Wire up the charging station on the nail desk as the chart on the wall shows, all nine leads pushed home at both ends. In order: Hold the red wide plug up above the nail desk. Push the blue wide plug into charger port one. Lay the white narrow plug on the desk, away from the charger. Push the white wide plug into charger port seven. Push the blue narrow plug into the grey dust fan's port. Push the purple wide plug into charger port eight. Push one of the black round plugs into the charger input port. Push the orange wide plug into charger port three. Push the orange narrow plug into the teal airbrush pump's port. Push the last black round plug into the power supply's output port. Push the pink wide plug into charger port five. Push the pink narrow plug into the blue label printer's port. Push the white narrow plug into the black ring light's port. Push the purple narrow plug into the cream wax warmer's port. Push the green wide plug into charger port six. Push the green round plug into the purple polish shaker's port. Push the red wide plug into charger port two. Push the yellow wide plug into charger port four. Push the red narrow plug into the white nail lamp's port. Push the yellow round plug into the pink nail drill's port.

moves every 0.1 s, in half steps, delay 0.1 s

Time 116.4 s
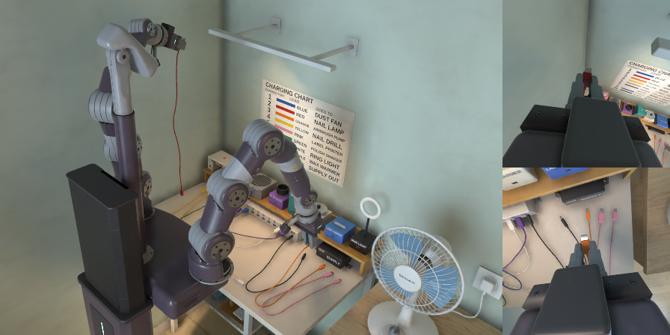C531 R559754558520597516568498427015e514645528 L446623656540542581587511452015e407637554

R417450538500496506500
R414474560503496506500
R415490573504496507500
R416498580504496507500
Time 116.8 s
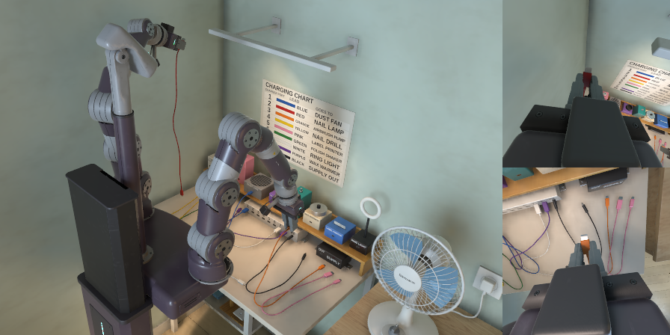C531 R542745567518597517570499429015e499638525 L446623656540542582587511452015e407637554

R420504582503496506500
R424510586504496504500
R434520590
R445530593503498503500
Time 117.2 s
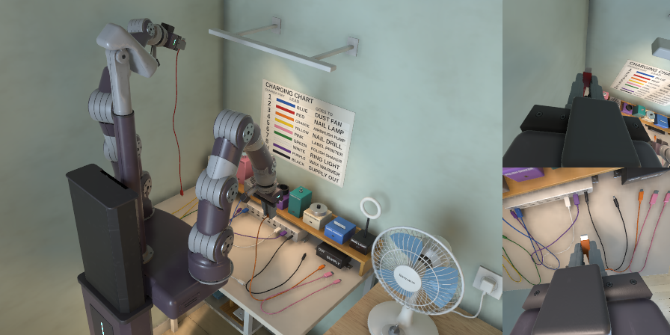C531 R526746585516597518572502430015e494639532 L446623656540542581587510452015e407637554

R458540595
R468546597
R472548598501500499500
R474550594500500497500
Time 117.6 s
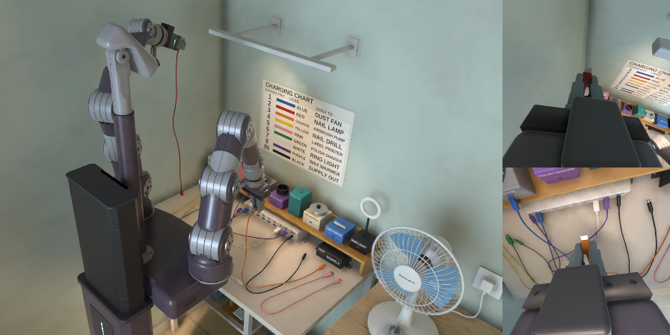C531 R518755606515597518572502430015e495647549 L446623657540542581587510452015e407637554

R474556591500500497500
R477562583
R485570556503500497500
R492572527
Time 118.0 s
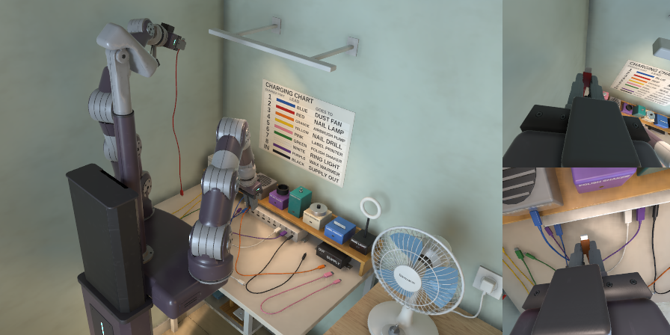C531 R513768624517597517572500430015e493661566 L446623657540542581587510452015e407637554

R496558510
R499540501
R500520497
hold
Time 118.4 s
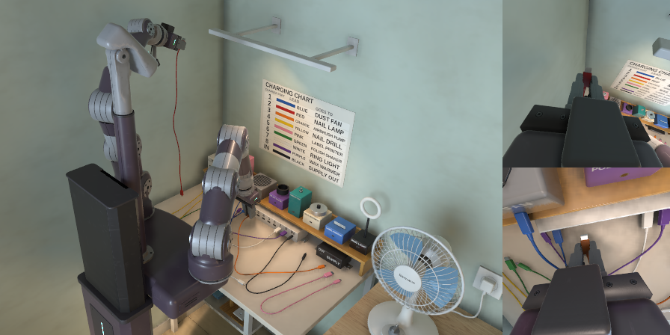C531 R512780627517597518572500430015e493670573 L446623657540542581587510452015e407637554

hold
hold
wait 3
R504510502
R510522504499500499500
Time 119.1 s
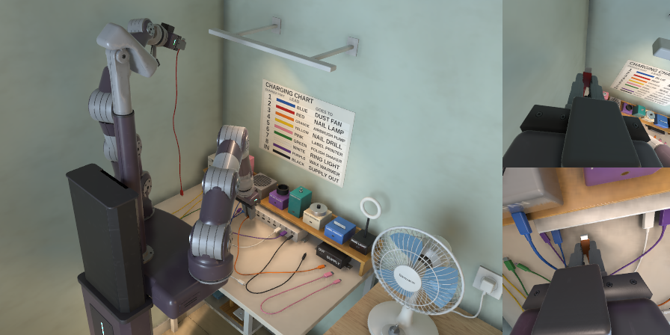C531 R512780627518597518572500430015e493671574 L446623657540542581587510451015e407637554

R510520504
R508512503
R507506502
R506500503
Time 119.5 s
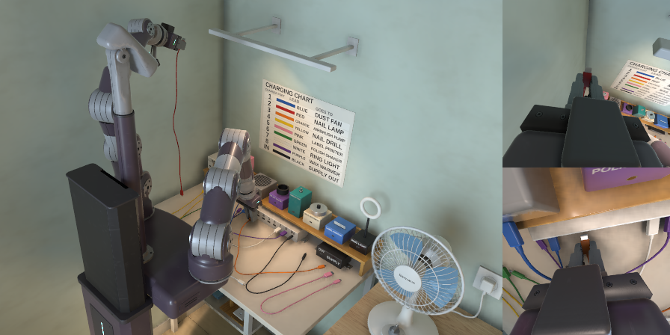C531 R515784628518597517572499430015e495674576 L446623657540542581587510451015e407637554

R506498506
R506498506
R508498506
R510498507
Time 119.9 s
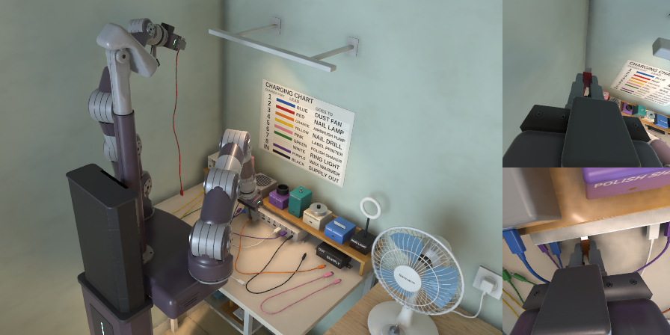C531 R516784630518597517572499430015e495675576 L446623657540542581587510451015e407637554

hold
hold
hold
R510498507
R514500512
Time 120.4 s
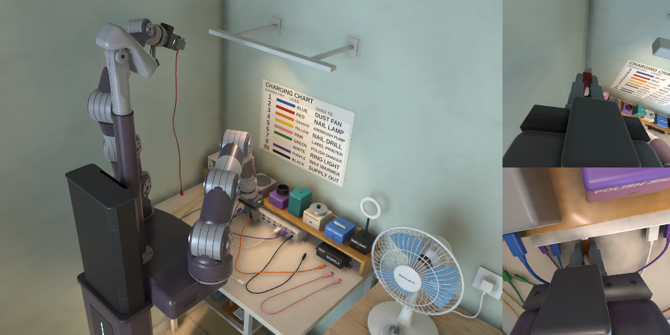C531 R516784630518597517572499430015e496676577 L446623657541542581587510452015e407637554

R515500513
R517500515
R517500515
R510500510
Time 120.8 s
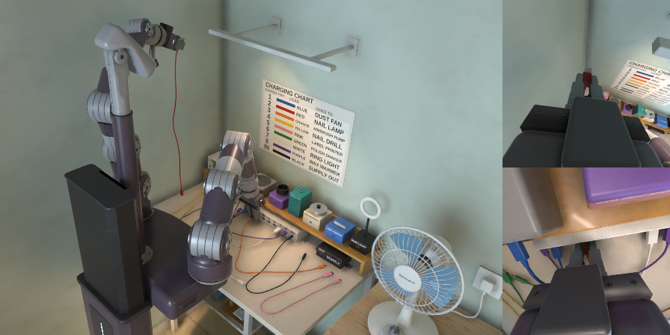C531 R517784631517597516572499430015e497677577 L445623656541542581587510452015e407637554

R506500506
R503500503
R503500500
hold
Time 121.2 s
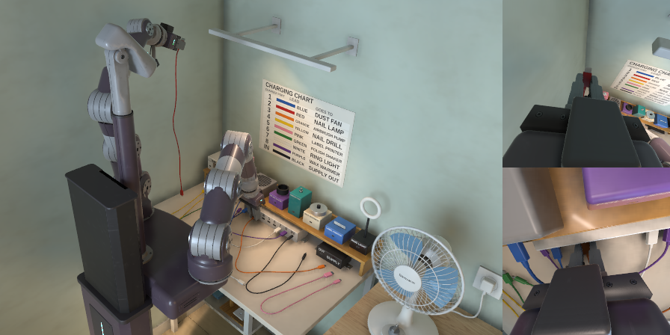C531 R517784631518597517572499430015e496677577 L446623657541542581587510451015e407637554

hold
R503500500501500499510
R503500500501500499504
hold
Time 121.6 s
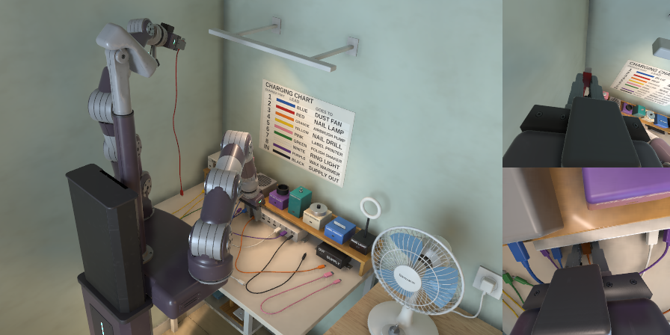C531 R517784631518597517572499430021e496677577 L446623657541542581587510451015e407637554

hold
R499494499
R496478496
R492462491
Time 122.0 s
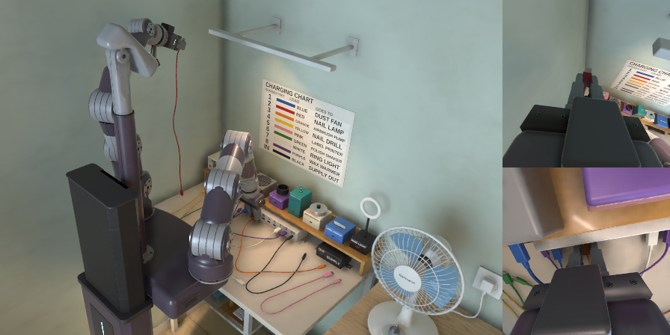C531 R517784631518597517572499430019e496677577 L446623657540542581587510451015e407637554

R490448490
R490438487500502500503
R491422481
R495414474
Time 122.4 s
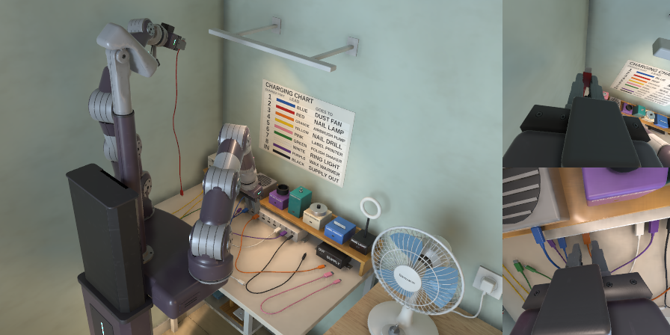C531 R515772629519597518571499430022e494669572 L446623657540542581587510451015e407637554

R515432458500502500500
R540458440
R560482429500502500500
R571496424500504500500
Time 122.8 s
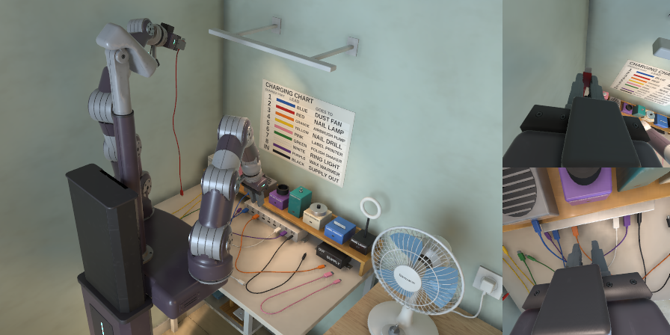C531 R520760619519596518571500429022e495657562 L446623657541542581587510451015e407637554

R575500420499504499500
R575500420500504497500
R575500420
R575502420500502497500
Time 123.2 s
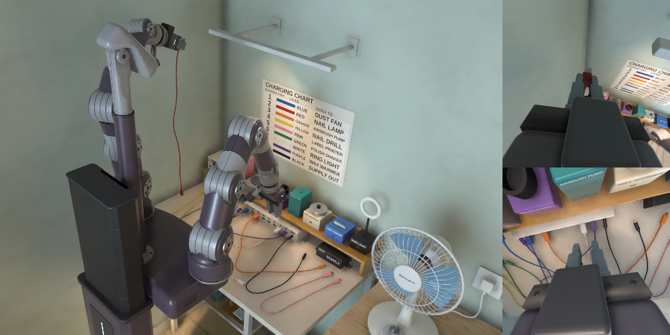C531 R536760602520596519569500428022e502653553 L446623657541542581587510451015e407637554

R574502418500504497500e540488467 Le501500501
R575504420
R577512421499504499500
R574522421
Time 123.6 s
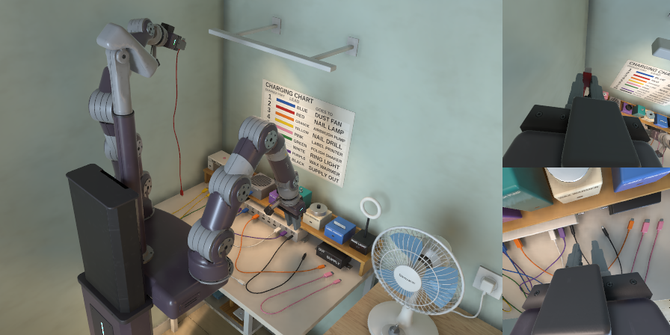C531 R552761586521596519568500426022e511650545 L446623657541542581587510451015e407637554

R570536425500504497500
R567548431
R557552441
R545550452497502497500
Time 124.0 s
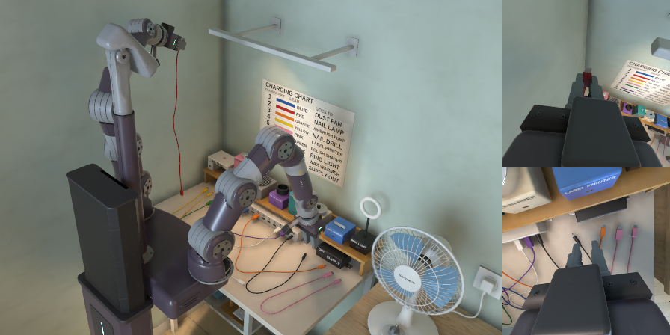C531 R566769571521596519566500425022e523654540 L446623657541542581587510451015e407637554

R532540464
R519528476500502497500
R507514487
R500502494
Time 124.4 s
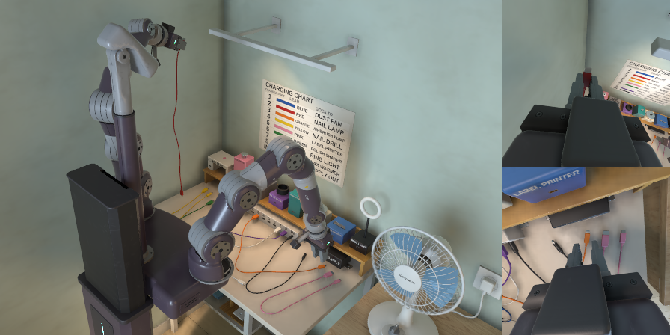C531 R573777565522596518566499424022e530661538 L447623657540542581587510451015e407637554

hold
R499500499
hold
hold
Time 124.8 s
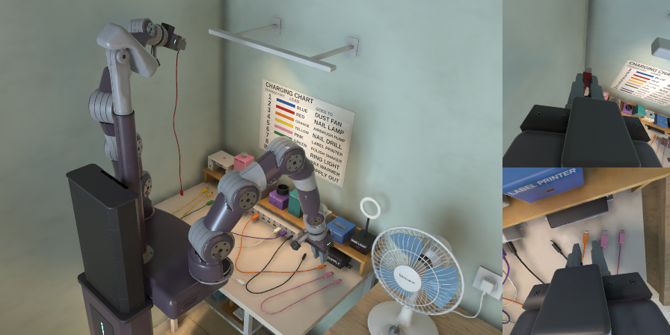C531 R573777564523596518565499424022e530662538 L446623657540542581587510451015e407637554

hold
hold
hold
R497498500
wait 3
R500510503500512500500
R500518506501522501500
R501518507500522500500e519508523 Le500502500
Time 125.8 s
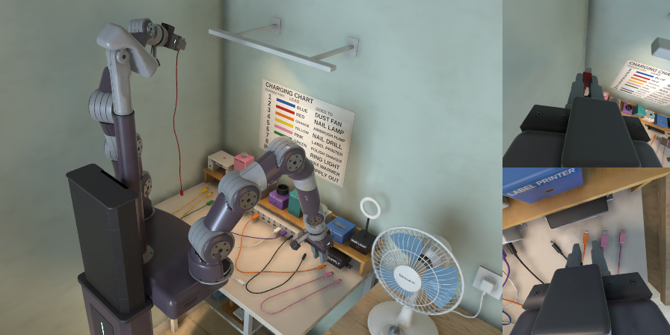C531 R572778565523596517563499422022e531662539 L446623656540542581587510451015e407637554

R500516503501518499500
R497520503500518500500
R497520500500522500500
R499520499499524499500
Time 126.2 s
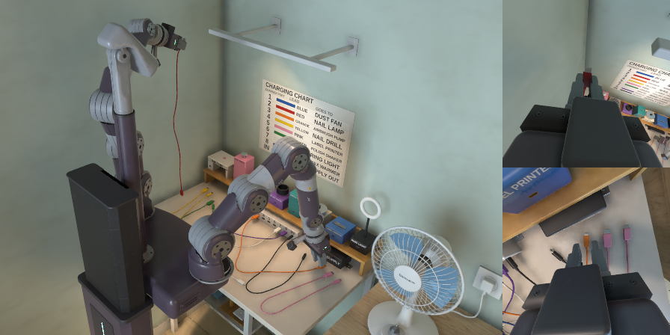C531 R573783566525596515550500414022e535664543 L447623657540542581587510451015e407637554

R501518501497516500500
R503514503
R503510503
R501508501
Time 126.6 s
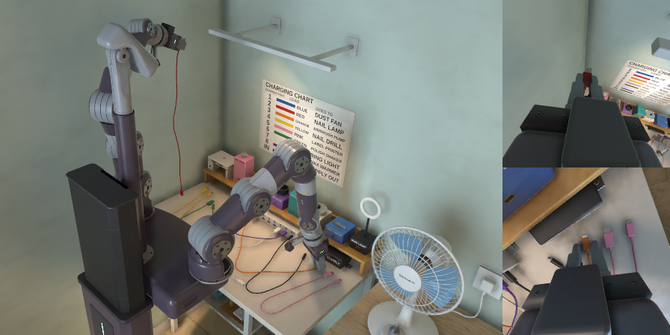C531 R573787566527596512540500408022e536668546 L447623657540542581587510451015e407637554

hold
R500500500
hold
hold
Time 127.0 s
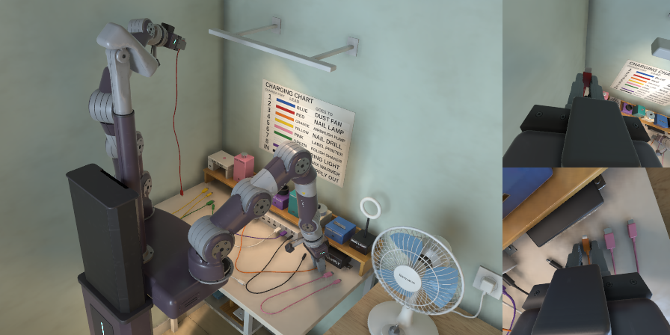C531 R573789566527596512540500408022e537669546 L446623657540542581587510451015e407637554

R500500500500500500478
hold
hold
hold
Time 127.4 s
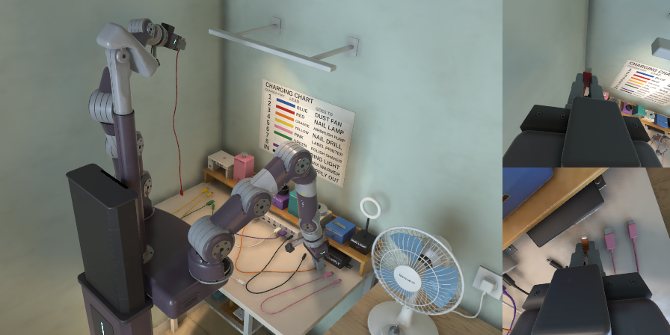C531 R573789566526596512540500408011e537669546 L446623657540542581587510452015e407637554

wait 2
R493480496
R486460491
R479452487
R471454484499496501500
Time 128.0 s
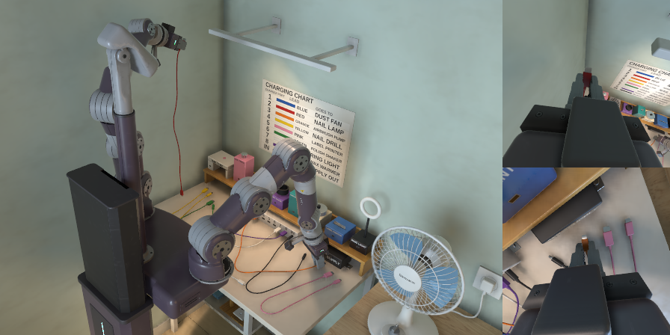C531 R572785566527596512540500408011e534665545 L447623657540542581587511452015e407637555

R452460490499486501500
R436466500499476501500
R428470505500470500500e448468489 Le500498500
R423472509500468500500e437476480 Le500496500
